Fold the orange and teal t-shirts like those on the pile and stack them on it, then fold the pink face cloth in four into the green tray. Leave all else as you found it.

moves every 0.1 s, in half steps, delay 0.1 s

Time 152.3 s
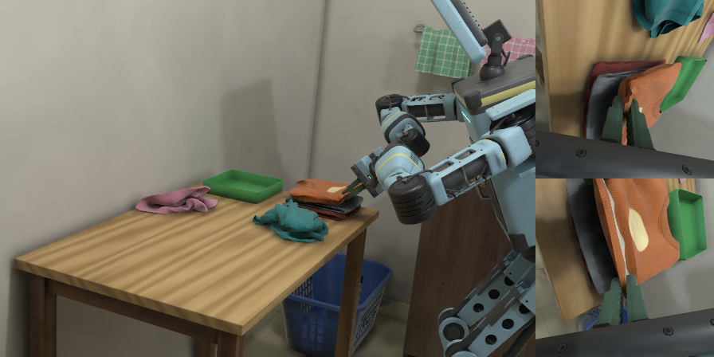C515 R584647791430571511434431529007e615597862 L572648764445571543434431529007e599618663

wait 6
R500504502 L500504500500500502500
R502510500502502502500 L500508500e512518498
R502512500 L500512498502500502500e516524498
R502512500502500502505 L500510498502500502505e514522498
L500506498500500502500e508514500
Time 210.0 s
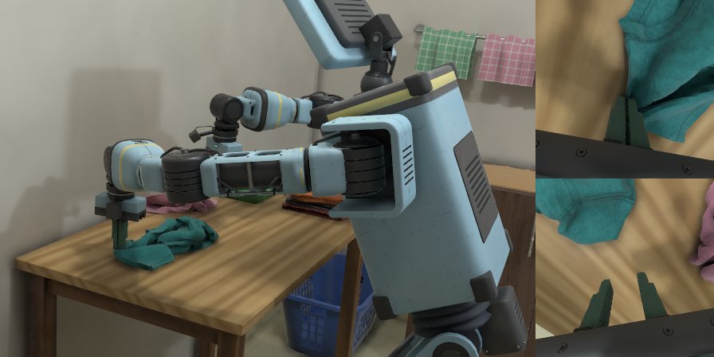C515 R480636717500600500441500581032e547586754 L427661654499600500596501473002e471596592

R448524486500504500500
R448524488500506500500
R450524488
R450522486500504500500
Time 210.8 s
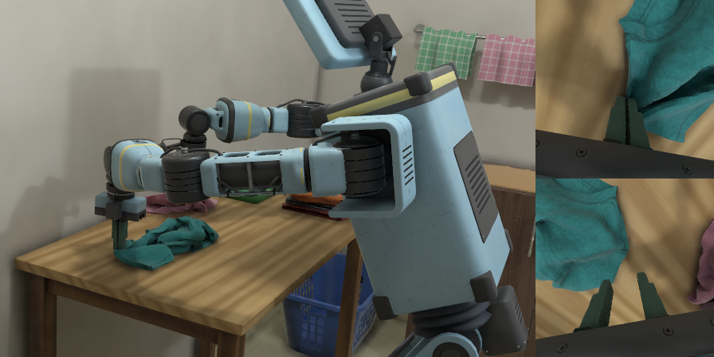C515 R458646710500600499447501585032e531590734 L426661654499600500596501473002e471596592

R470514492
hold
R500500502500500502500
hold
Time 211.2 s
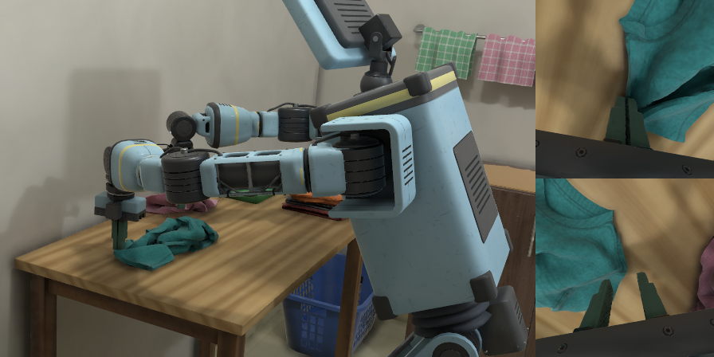C515 R453648709501600500448500585032e528591729 L426661654499600500596501473002e471596592

hold
R496514496500500500497
R496530494e496506490
R496538492500498500500
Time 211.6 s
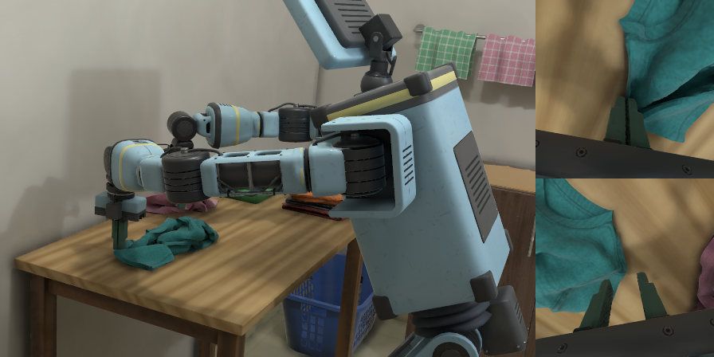C515 R453650709500600500448500585029e528592728 L427661654499600500596501473002e471596592

R494534494
R494536492500498500500
R494534492
R496520496
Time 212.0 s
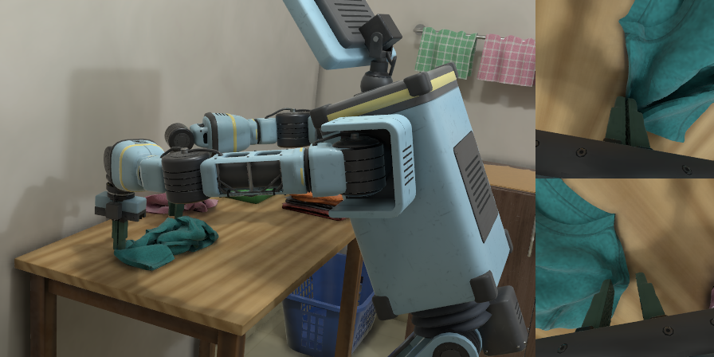C515 R451658707500600500447500585029e526595724 L427661654499600500596501473002e471596592

hold
hold
hold
R500512500
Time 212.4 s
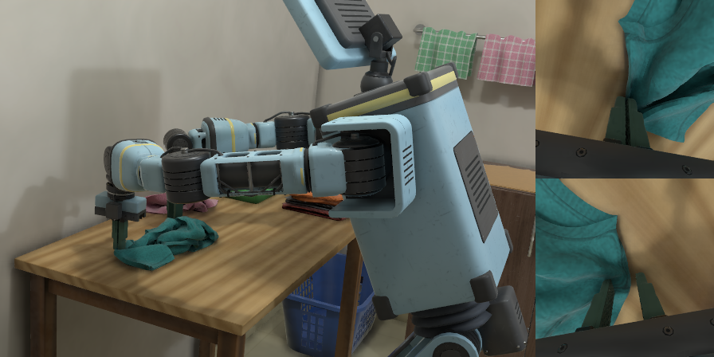C515 R451660707500600500447500585029e526596724 L427661654499600500596501473002e471596592

R500524500
R502530500
R500526500
R500516500
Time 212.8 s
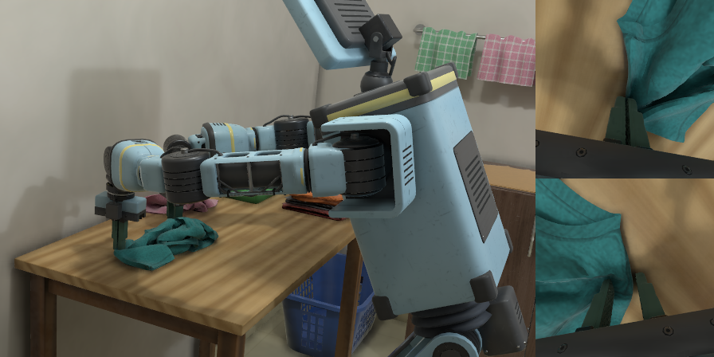C515 R451664707500600500447500585030e526598722 L427661654499600500596501473002e471596592

hold
hold
hold
R502512500502500500493
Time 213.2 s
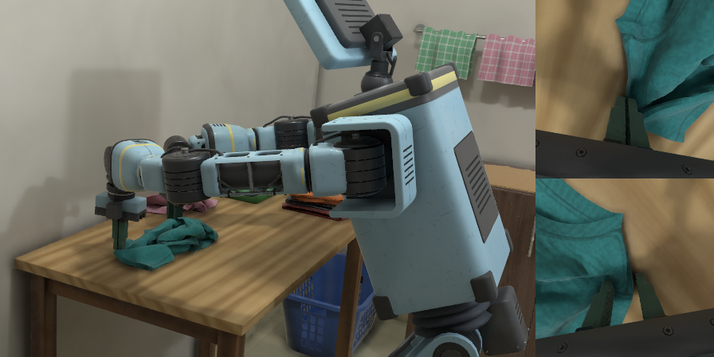C515 R451664707500600499446501584029e526598722 L427661654499600500596501473002e471596592

R502512500502500500488
R502512502
R502512502502500500491
R502512502502500500491
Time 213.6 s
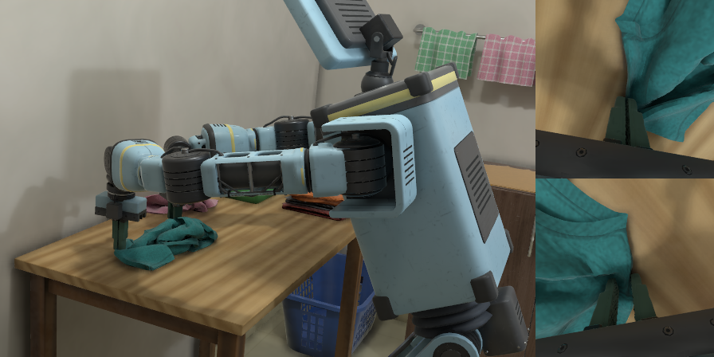C515 R451664706500600499446501584009e527598722 L427661654499600500596501473002e471596592

R502512502502502500497
hold
R502512502
hold
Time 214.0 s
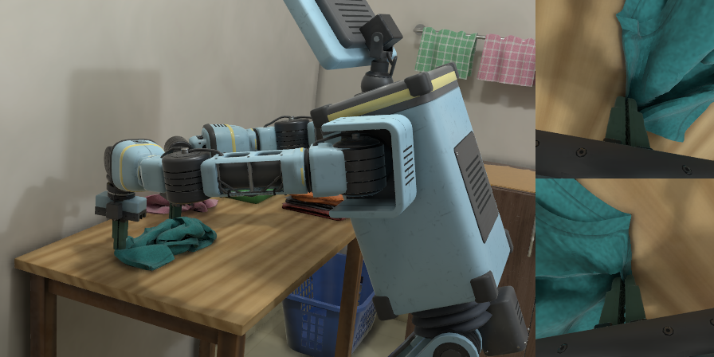C515 R452664705499600499447500585003e527598723 L427661654499600500596501473002e471596592

hold
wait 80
R502490504502492502500 L502486500502502500500
R504466504500484506500 L508470498506504504500
R504450502500482510500 L510462496508506506500
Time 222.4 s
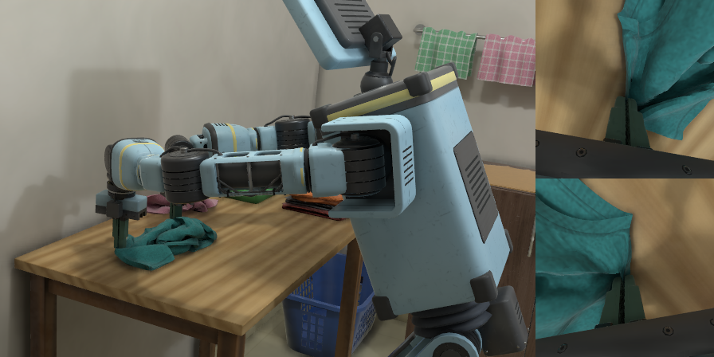C515 R452661706497600500442499581003e528597726 L427658654498600502596502472002e470594588

R504444502500480510500 L512464494508506504500
R504446502500480508500e514470534 L510464496506504504500
R504446504500482508500e514468532 L510460496506504506500
R506434504502482512500 L510444498510506508500
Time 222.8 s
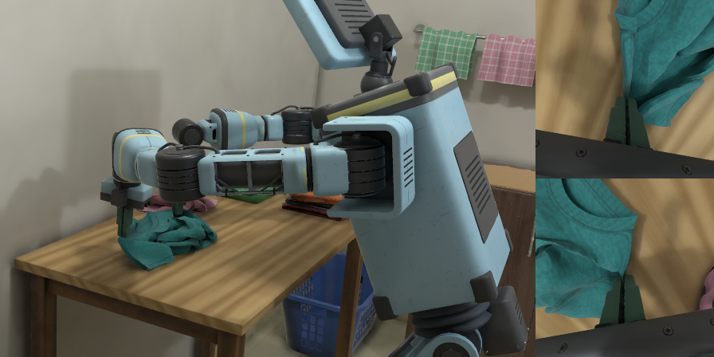C515 R453649707490600499431494572003e531591734 L430650653494600508595508469002e469591580

R508422504502480516500 L508426500512506510500
R508418504504480518500 L508420502512506512500
R508418506504480518500 L508420502512508512500
R508418504504480516500 L506418500514508512500
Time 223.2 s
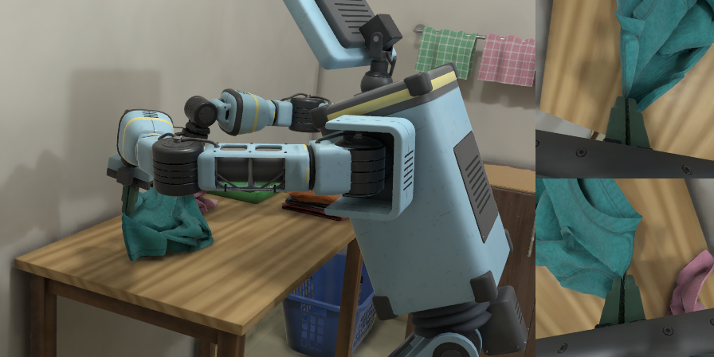C515 R455632708478597499422483561003e537584743 L432633654486598517592519465002e468585572

R508418504504480516500e526462530 L506418500514506512500
R508418504504480518500e528460530 L508416502512506512500
R510418504502482518500 L508418502512506512500
R510418504502482518500 L508418500512506512500
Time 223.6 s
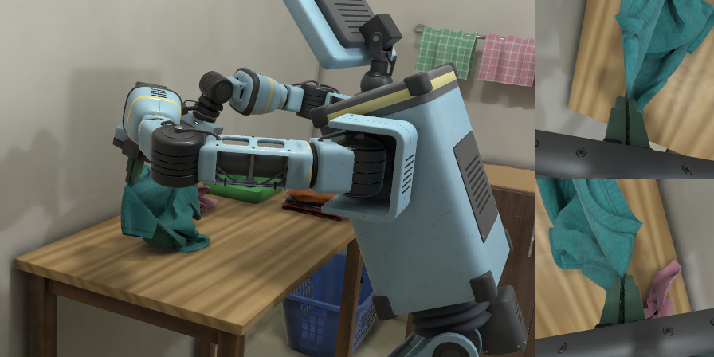C515 R457614708465594498418470548003e542576749 L433615654478594528588531464002e468578566

R508416504504482518500 L506418502514506512500
R502416504504486516500 L502416502512506512500
R500416506504492516500 L500418504510504512500
R498416508504496516500e514462506 L498418504510502512500
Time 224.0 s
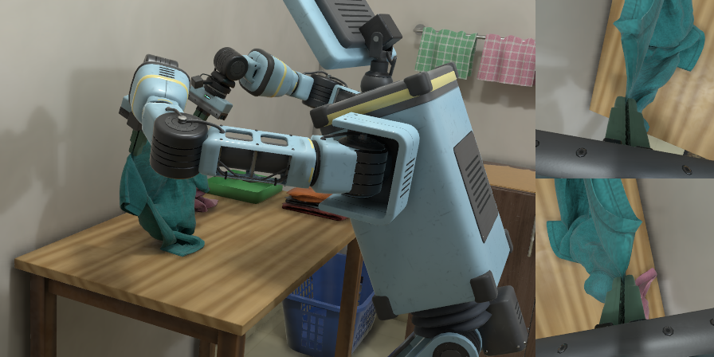C515 R458596709454588496418458539003e546570752 L434597654472589537583542463002e469572563

R498418508504496514500e510464502 L498418506510502512500
R496416506502496514500e512466502 L498416504510502512500
R496418504502498516500 L496416504510502514500
R498416506504498516500 L496418504510502514500
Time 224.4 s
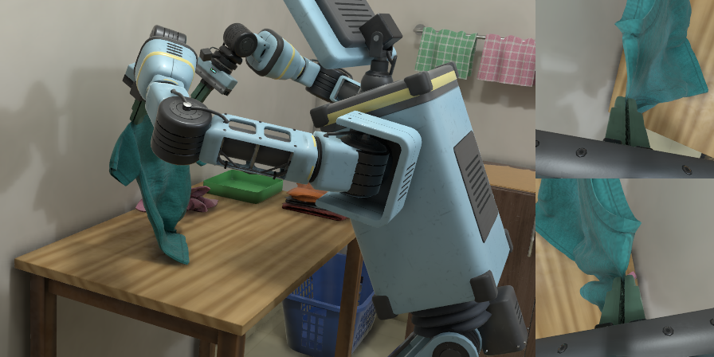C515 R458578711444583497422448536003e549562753 L434578655464583544578552466002e470565562

R498416506504496516500 L498416504510502514500
R498416506504496516500 L498416504510502512500e508462504
R498416506504496516500 L498416506510502512500
R498416506504496516500 L498416504510502512500
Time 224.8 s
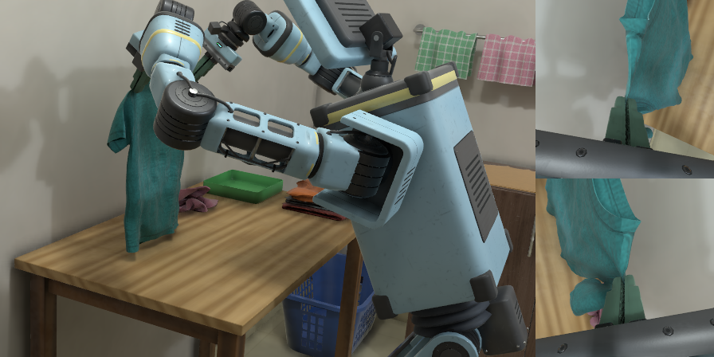C515 R457559712434575497428438532003e550555752 L433560656457575550572562469002e472558563

R498424506502498514500 L498426504508502512500
R498450504502498510500 L498450502506502508500
hold
L498500500
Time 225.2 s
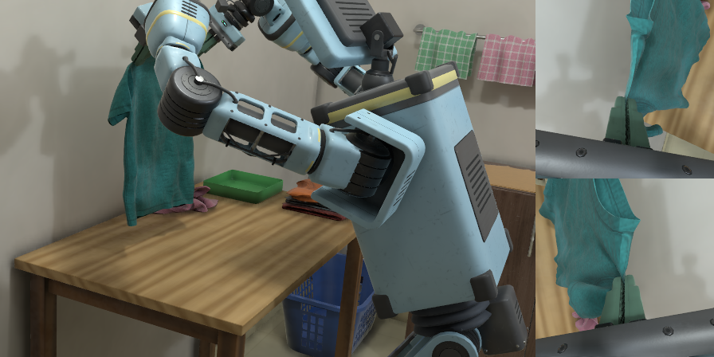C515 R457548713429571497432433529003e551552751 L433549657454571554568567471002e473554564

R500500500
hold
hold
hold
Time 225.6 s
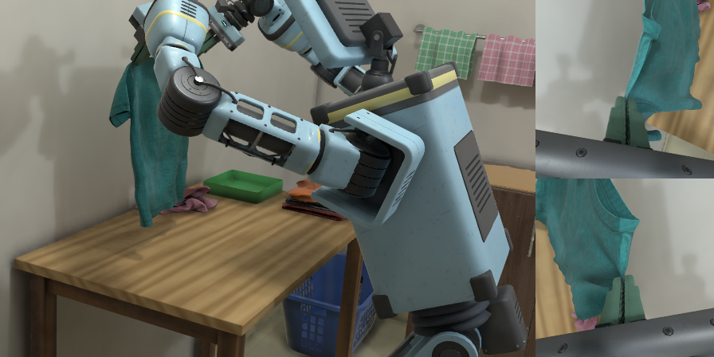C515 R457548713429571497432433529003e551552751 L433549657454571554568567471002e473554564

hold
hold
hold
hold
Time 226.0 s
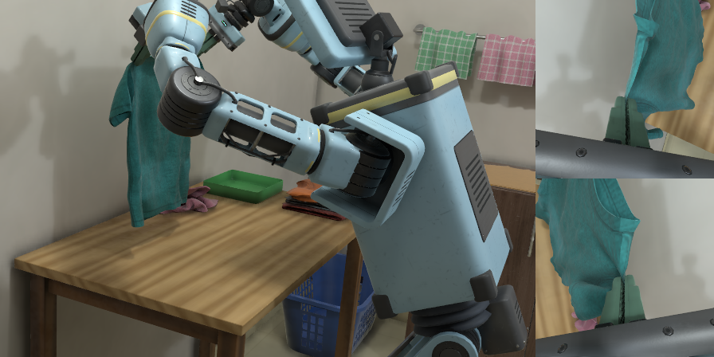C515 R457548713429571497432433529003e551552751 L433549657454571554568567471002e473554564

hold
hold
hold
hold
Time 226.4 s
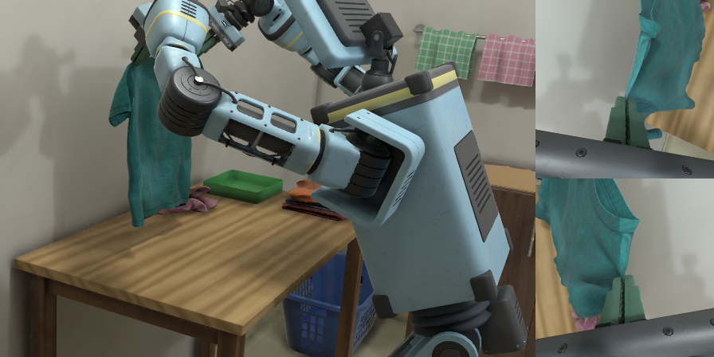C515 R457548713429571497432433529003e551552751 L433549657454571554568567471002e473554564

hold
hold
hold
hold
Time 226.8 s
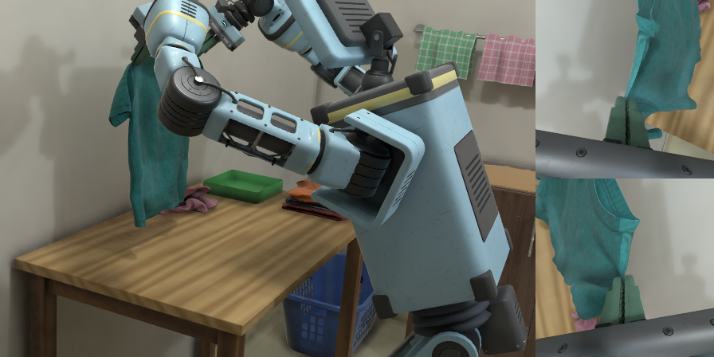C515 R457548713429571497432433529003e551552751 L433549657454571554568567471002e473554564

hold
hold
hold
hold
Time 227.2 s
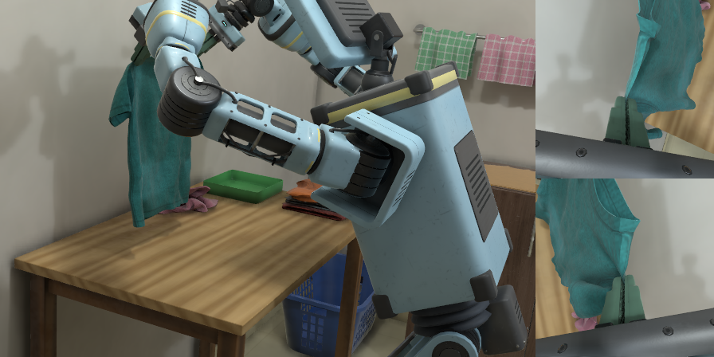C515 R457548713429571497432433529003e551552751 L433549657454571554568567471002e473554564

hold
hold
hold
hold
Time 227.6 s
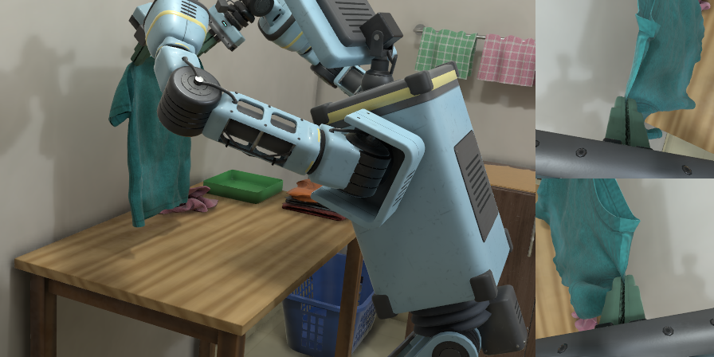C515 R457548713429571497432433529003e551552751 L433549657454571554568567471002e473554564

hold
hold
hold
R496502504 L496502502
R472510516502502500500 L472510516498500502500
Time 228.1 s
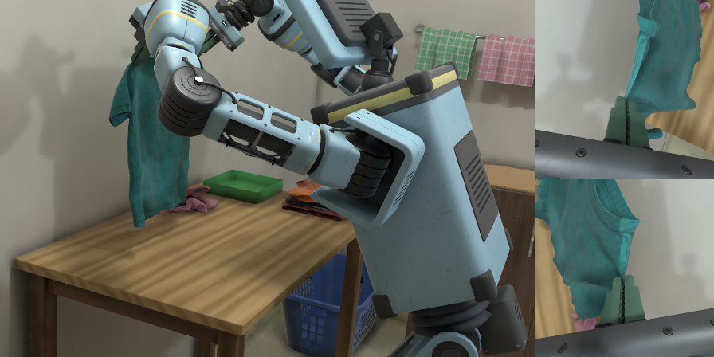C515 R457549713429571497432433529003e551552751 L433549657454571554568567471002e473554564

R446520532 L448518530498498504500
R434526540504502502500e476510482 L434524538500498504500
R434526540e480508482 L432524538500498504500
R438522538504502504500 L436524538500498504500
